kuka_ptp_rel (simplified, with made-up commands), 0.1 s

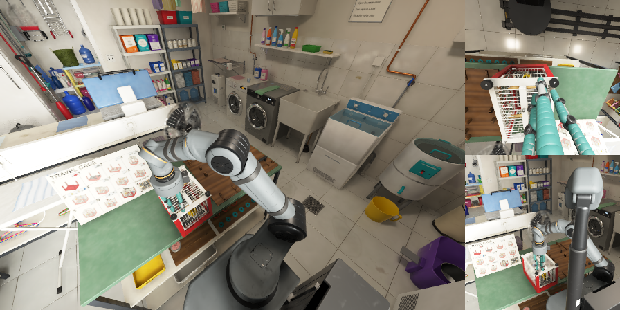R joints 83 -117 33 81 -22 78 146, 422 79 248, 0 0 -100, -72 69 0, 36. Torso joints 845. Base. Camera 6 118 847, 59 -47 -66, -62 -78 0

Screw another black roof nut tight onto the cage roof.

PTP_REL {A1 1.10, A2 2.15, A3 -1.28, A4 2.34, A5 0.41, A6 -1.38, A7 -9.65}
